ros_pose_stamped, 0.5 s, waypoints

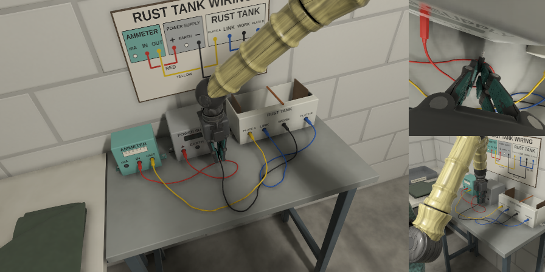R 757 -69 877, 0 0 -100, -33 -94 0, 10. Camera 202 278 1503, 67 -37 -64, -56 -82 -11
pose: {position: {x: 0.7566, y: -0.0693, z: 0.8772}, orientation: {x: 0.986, y: -0.169, z: 0.000, w: 0.002}}
gripper: {position: 0.0104}

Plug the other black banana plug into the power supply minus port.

pose: {position: {x: 0.7921, y: -0.0782, z: 0.8760}, orientation: {x: 0.986, y: -0.164, z: 0.002, w: 0.002}}
gripper: {position: 0.0000}
